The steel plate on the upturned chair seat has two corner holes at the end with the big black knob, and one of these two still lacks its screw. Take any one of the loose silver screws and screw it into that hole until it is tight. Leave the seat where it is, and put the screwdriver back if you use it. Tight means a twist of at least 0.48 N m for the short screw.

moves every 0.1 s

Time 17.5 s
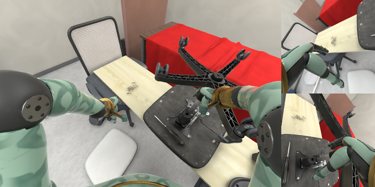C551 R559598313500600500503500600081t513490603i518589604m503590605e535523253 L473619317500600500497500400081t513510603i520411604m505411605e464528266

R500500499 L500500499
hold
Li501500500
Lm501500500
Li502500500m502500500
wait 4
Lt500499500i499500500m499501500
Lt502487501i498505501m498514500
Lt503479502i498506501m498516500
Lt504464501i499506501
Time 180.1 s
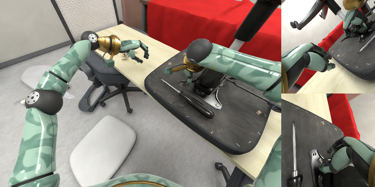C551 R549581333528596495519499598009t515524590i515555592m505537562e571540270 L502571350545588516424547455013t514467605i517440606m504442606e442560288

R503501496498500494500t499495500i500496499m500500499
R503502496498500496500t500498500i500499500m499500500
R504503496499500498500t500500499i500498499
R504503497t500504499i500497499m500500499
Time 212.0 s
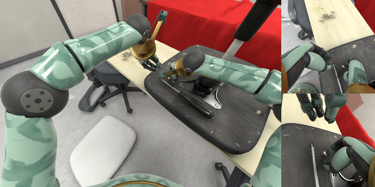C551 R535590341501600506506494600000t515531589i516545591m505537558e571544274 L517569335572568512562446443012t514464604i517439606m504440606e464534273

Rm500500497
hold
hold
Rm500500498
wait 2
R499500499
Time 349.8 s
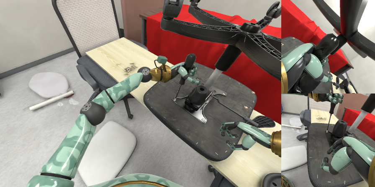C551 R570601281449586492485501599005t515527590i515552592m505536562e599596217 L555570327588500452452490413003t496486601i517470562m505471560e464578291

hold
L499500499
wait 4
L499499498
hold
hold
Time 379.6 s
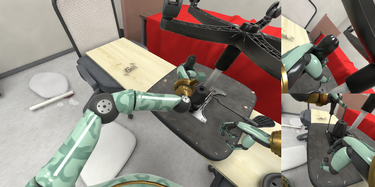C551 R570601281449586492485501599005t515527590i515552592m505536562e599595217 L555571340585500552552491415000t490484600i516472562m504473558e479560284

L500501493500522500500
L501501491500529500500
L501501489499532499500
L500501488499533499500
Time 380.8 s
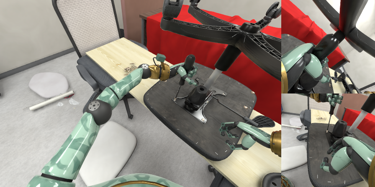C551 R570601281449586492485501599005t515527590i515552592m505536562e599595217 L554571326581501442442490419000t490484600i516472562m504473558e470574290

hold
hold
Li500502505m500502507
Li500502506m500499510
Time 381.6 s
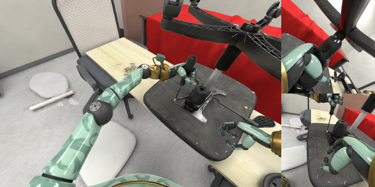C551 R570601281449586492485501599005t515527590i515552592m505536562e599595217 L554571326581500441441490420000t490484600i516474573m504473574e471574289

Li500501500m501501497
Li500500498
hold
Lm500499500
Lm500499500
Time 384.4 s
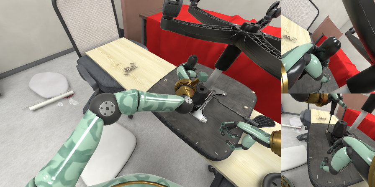C551 R570601281449586492485501599005t515527590i515552592m505536562e599595217 L554570340583500556556490418000t490484600i516474572m505472571e481558283

hold
hold
hold
L499500500
L499499501
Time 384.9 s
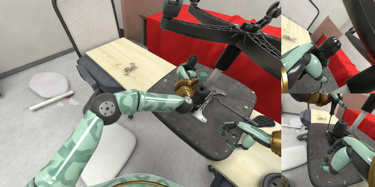C551 R570601281449586492485501599005t515527590i515552592m505536562e599595217 L554571340583500556556490417000t490484600i516474572m505472571e481558283

hold
L499500499
L499500499
hold
Li500499494m500499493
Lm500501491
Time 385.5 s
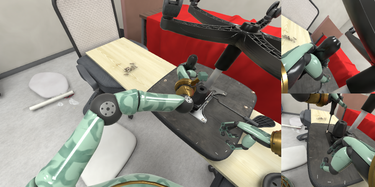C551 R570601281449586492485501599005t515527590i515552592m505536562e599595217 L554570341583500556556490417000t490484600i516474570m505472570e481558282

Li500499494m500500491
Li500499494m499501489
Li500499494m499500489
Li500498494m499500489
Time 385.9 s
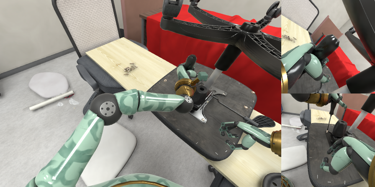C551 R570601281449586492485501599005t515527590i515552592m505536562e599595217 L554570341583500556556490417000t490484600i516473563m504474559e481558282

Li500498494m500499491
Lm500498493
Li500497495
hold
hold
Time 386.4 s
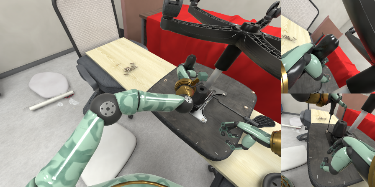C551 R570601281449586492485501599005t515527590i515552592m505536562e599595217 L554570341583500556556490417000t490484600i516472562m504474558e481558282

L500500497500506500500
L501500495500514500500
L501500492500523499500
L501501490500529499500
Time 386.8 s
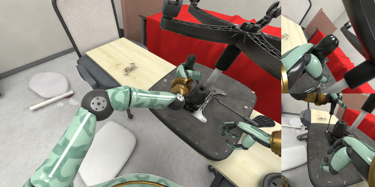C551 R570601281449586492485501599005t515527590i515552592m505536562e599595217 L556570339592500538538490408000t490484600i516471562m504474558e474557285

L500501488500532500500
L500501488500533500500
L499501488500533500500
L498501489500532500500
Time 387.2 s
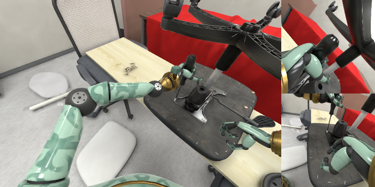C551 R570601281449586492485501599005t515527590i515552592m505536562e599595217 L557570332600500490490490401000t490484600i516471562m504474558e462563290

L496501490500532500500
L493501491500531500500
L493501492499525499500
L495501493499518498500
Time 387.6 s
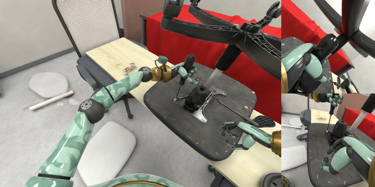C551 R570601281449586492485501599005t515527590i515552592m505536562e599595217 L555571328588501452452490413000t490484600i516471562m504474558e466575291

L497501495500510499500
hold
hold
hold
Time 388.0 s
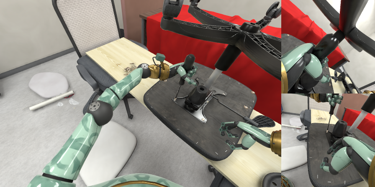C551 R570601281449586492485501599005t515527590i515552592m505536562e599595217 L554571326581501441442490419000t490484600i516471562m504474558e471575290

Li500502506m500500510
Li500501506m500498512
Li500501506m500496513
Li500500507m500498511
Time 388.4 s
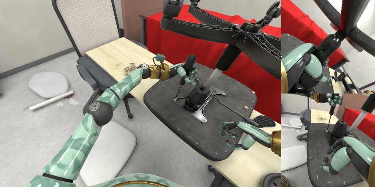C551 R570601281449586492485501599005t515527590i515552592m505536562e599595217 L554571326581501441442490419000t490484600i516472568m504472570e471575289

Li500501506m500503505
L498499497500500499500i500501503m500504501
Li500501500m500502498
Lm501499498
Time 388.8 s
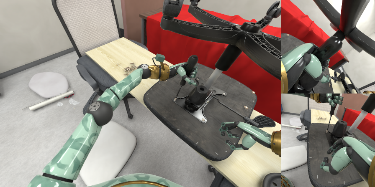C551 R570601281449586492485501599005t515527590i515552592m505536562e599595217 L554571326581500441442490419000t490484600i516473573m504475573e471575290

Li500501499m501498498
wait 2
Lm500499500
hold
L498500496
hold
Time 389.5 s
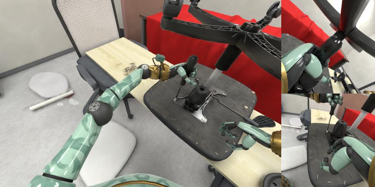C551 R570601281449586492485501599005t515527590i515552592m505536562e599595217 L554571326581500441442490419000t490484600i516474572m505472571e470575290

hold
hold
L500499500500492500500
L502498503500482500500
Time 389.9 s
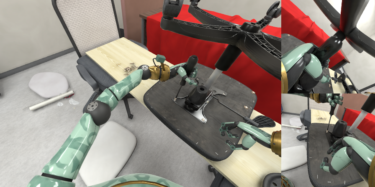C551 R570601281449586492485501599005t515527590i515552592m505536562e599595217 L554571326584500445446490417000t490484600i516474572m505472571e467576290

L502498505500472500500
L503498507500466500500
L502498509500463499500e510453492
L500498512500460499500e528457485
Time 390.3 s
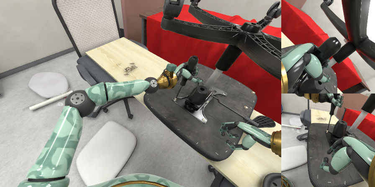C551 R570601281449586492485501599005t515527590i515552592m505536562e599595217 L557570331599500490490490401000t490484600i516474572m505472571e462562290

L497500514500458500500e540470481
L496500513501460501500
L496500508501467501500
L497500505500476500500e529511490
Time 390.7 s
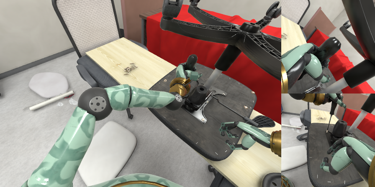C551 R570601281449586492485501599005t515527590i515552592m505536562e599595217 L555571339589500545545491411000t490484600i516474572m505472571e478554283

L498500502499486500500e516513496
hold
hold
hold
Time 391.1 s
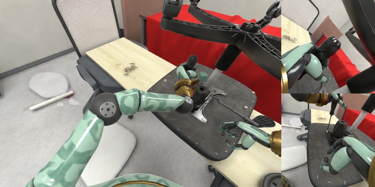C551 R570601281449586492485501599005t515527590i515552592m505536562e599595217 L554570340583500556556490418000t490484600i516474572m505472571e481556282

hold
L499500499
hold
L499500500
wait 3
Li500499494m500501491
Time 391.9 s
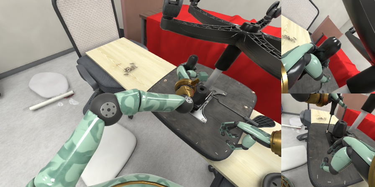C551 R570601281449586492485501599005t515527590i515552592m505536562e599595217 L554571341583500556556490417000t490484600i516474572m505472571e481557282

hold
Li500499494m500500491
Li500498495m499499491
Li500498494m499499491
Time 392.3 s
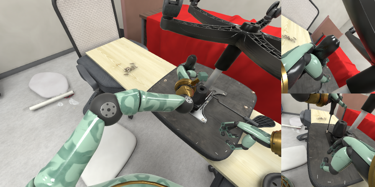C551 R570601281449586492485501599005t515527590i515552592m505536562e599595217 L554571341583500556556490417000t490484600i516473565m505473562e481557282

Li500498494m498499491
Li500498494m499499492
Li501498494
Li501498494m500498493
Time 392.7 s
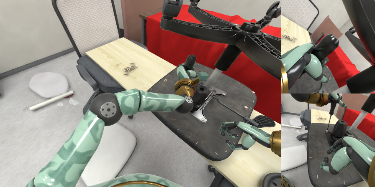C551 R570601281449586492485501599005t515527590i515552592m505536562e599595217 L554571341583500556556490417000t490484600i516472562m504473559e481557282

hold
hold
L500500497500507500500
L501500495500514499500
L501500493500522499500
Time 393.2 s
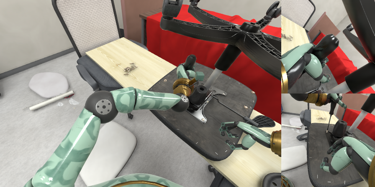C551 R570601281449586492485501599005t515527590i515552592m505536562e599595217 L555571340588500547547490412000t490484600i517472562m504473558e478556283

L502501490500529499500
L501501488500532499500
L500501488500533500500
L499501488500533500500
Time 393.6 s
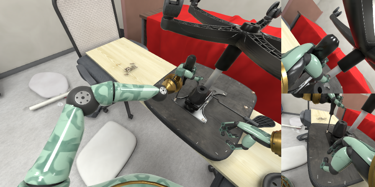C551 R570601281449586492485501599005t515527590i515552592m505536562e599595217 L557571334600500502502490400000t490484600i517472562m504473558e465559289

L498501489500532500500
L495501490500531500500
L493501491500530499500
L493501493499525499500
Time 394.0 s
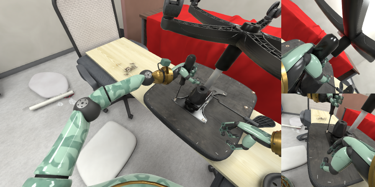C551 R571601281449586492485501599005t515527590i515552592m505536562e599595217 L555571328590502457457490410000t490484600i517471562m504473558e463575291

L495501493499519499500
L497501495499511498500
hold
L499501498
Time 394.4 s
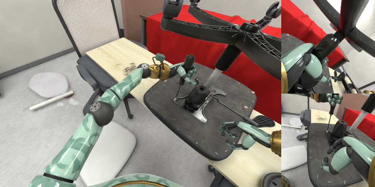C551 R570601281449586492485501599005t515527590i515552592m505536562e599595218 L554571327581501441441490420000t490484600i517471562m504473558e472575290

hold
hold
Li500502505m500502507
Li500502506m500499510
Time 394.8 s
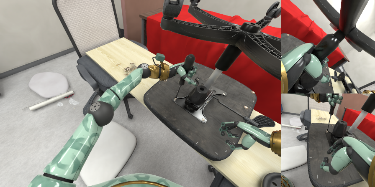C551 R570601281449586492485501599005t515527590i515552592m505536562e599595217 L554571326581501441441490420000t490484600i517473565m504475561e472575290

Li500501506m500497512
Li500500507m500497512
Li500500506m500502506
Li500501504m500503501
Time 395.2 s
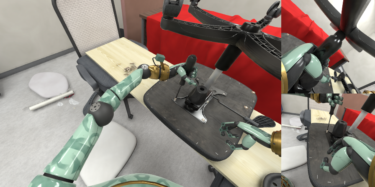C551 R570601281449586492485501599005t515527590i515552592m505536562e599595217 L554571326581500441441490420000t490484600i517473573m504473574e471576289

Li500501500m501501498
Lm501499498
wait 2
Lm500499500
hold
L498500496
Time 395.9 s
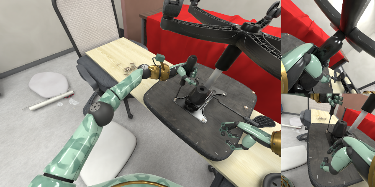C551 R570601281449586492485501599005t515527590i515552592m505536562e599595217 L554571326581500441441490420000t490484600i517474572m505473571e471576289

hold
hold
L498499497
hold
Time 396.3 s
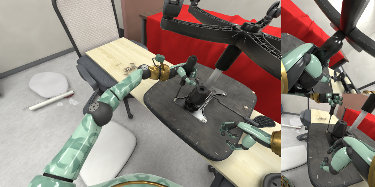C551 R570601281449586492485501599005t515527590i515552592m505536562e599595217 L554571326581500441441490420000t490484600i517474572m505472571e470576290

hold
L500499500501491500500
L502499503501481500500
L502498505500473500500
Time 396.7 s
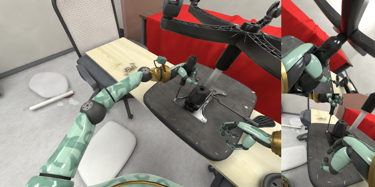C551 R570601281449586492485501599005t515527590i515552592m505536562e599595217 L554571327586501449450490414000t490484600i517474572m505472571e463576291

L504498506500467500500
L503498508500463499500e512445490
L500499512500460499500e531450481
L497501515500458500500e543467477
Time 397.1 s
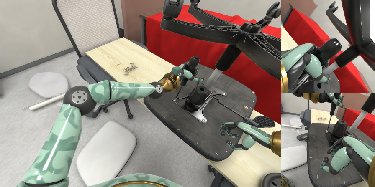C551 R570601281449586492485501599005t515527590i515552592m505536562e599595217 L557570333600500505505490401000t490484600i517474572m505472571e466556287

L495500514501459500500e545488479
L495500509501467501500e536506487
L496501505499476501500i499500500e525515494
L497501502499486500500e516514498
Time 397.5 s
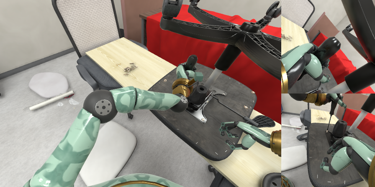C551 R570601281449586492485501599005t515527590i515552592m505536562e599595217 L554570340585500552552491415000t490484600i517474572m505472571e480555282

hold
hold
hold
hold
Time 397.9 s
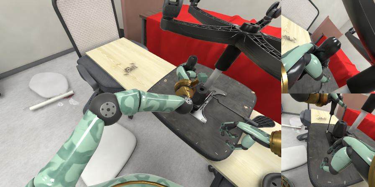C551 R570601281449586492485501599005t515527590i515552592m505536562e599595217 L554571340583500556556491417000t490484600i516474572m505472571e481556282

L499500499
L500500500
hold
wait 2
Li500499494m500501491
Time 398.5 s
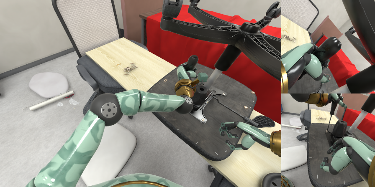C551 R570601281449586492485501599005t515527590i515552592m505536562e599595217 L555571340583500556555491417000t490484600i516474572m505472571e482557282

Lm500501490
Li500499494m500500491
Li500498495m500499492
Li501498494m499499491
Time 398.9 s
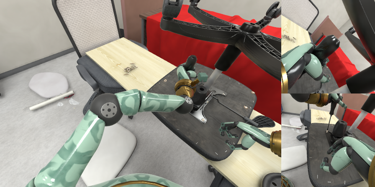C551 R570601281449586492485501599005t515527590i515552592m505536562e599595217 L555571340583500556555491417000t490484600i516473565m505473562e482557282

Li501498494m499499491
Li501498494m499499492
Li501498494m500498493
hold
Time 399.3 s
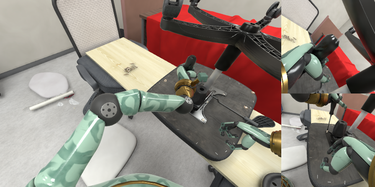C551 R570601281449586492485501599005t515527590i515552592m505536562e599595217 L555571340583500556555491417000t490484600i517472562m504473559e482557282

hold
L500500497500506500500
L501500495500514500500
L501500492500523499500
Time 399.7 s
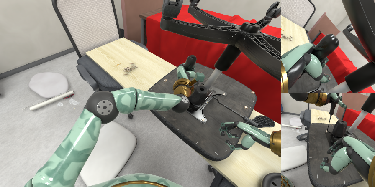C551 R570601281449586492485501599005t515527590i515552592m505536562e599595217 L555571340587500550550491414000t490484600i517472562m504473559e478556283

L501501490500529499500
L501501489499532500500
L500501488499532500500
L499500488500532499500
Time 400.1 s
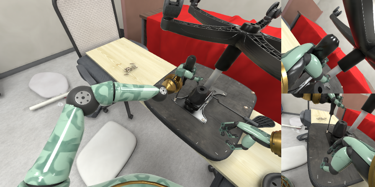C551 R570601281449586492485501599005t515527590i515552592m505536562e599595217 L557571334600501503503490401000t490484600i517472562m504473559e465559289

L498500488500532499500
L495501490500532500500
L493501492500531500500
L494501492499525499500
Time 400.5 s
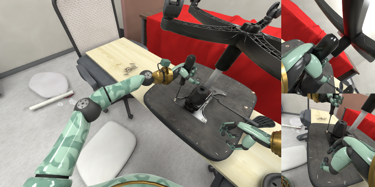C551 R571601281449586492485501599005t515527590i515552592m505536562e599596217 L555571328590502456457490410000t490484600i517471562m504473559e464575291

L495501492499519498500
L497501494500511499500
hold
hold
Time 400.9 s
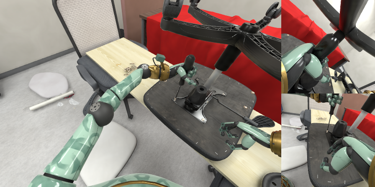C551 R570601281449586492485501599005t515527590i515552592m505536562e599595217 L554571326581502441442490419000t490484600i517471562m504473559e472576290

hold
Li500502505m500501508
Lm500500510
Li500501506m500498511
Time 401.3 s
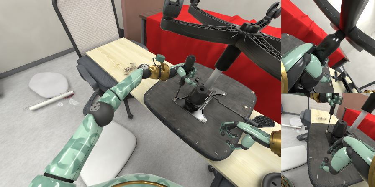C551 R570601281449586492485501599005t515527590i515552592m505536562e599595217 L554572326581501441442490419000t490484600i517473566m504474566e472576290

Li500501506m500499509
Lm500502502
Li499500500m500502498
Li499500497m500500496
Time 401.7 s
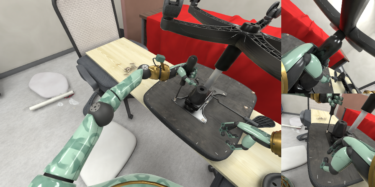C551 R570601281449586492485501599005t515527590i515552592m505536562e599595217 L554571326581501441441490420000t490484600i517474570m504474569e471576289

hold
Lm500498499
Li500500499
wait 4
L497499496
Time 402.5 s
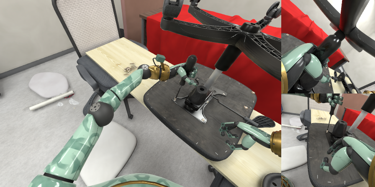C551 R570601281449586492485501599005t515527590i515552592m505536562e599595217 L554571326581501441441490420000t490484600i516474568m504472568e471576289

hold
hold
hold
L500500501500491500500
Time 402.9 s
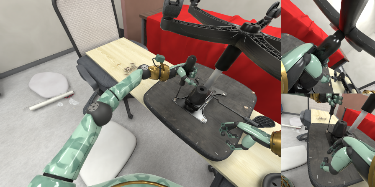C551 R570601281449586492485501599005t515527590i515552592m505536562e599595217 L554571326582501443443490418000t490484600i516474568m504472568e470576290

L502499503500481500500
L503498505500473500500
L504497506500467499500
L503498508500463498500i500499500e511446490
